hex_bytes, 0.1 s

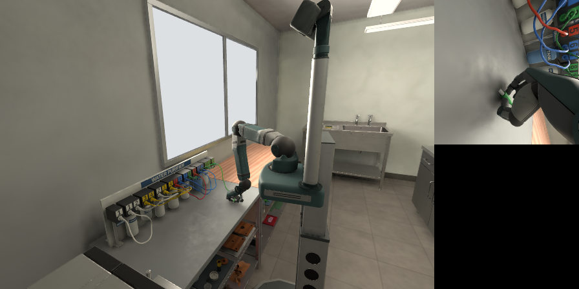R 94 766 1323, 21 89 40, -89 1 46, 3, tips 18 34 106, 19 59 108, 6 44 67. Base. Camera 768, -1 25 97, 100 4 0

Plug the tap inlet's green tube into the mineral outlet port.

81D8187FA84289F88EF7F8087EC805800800800800800800800800800
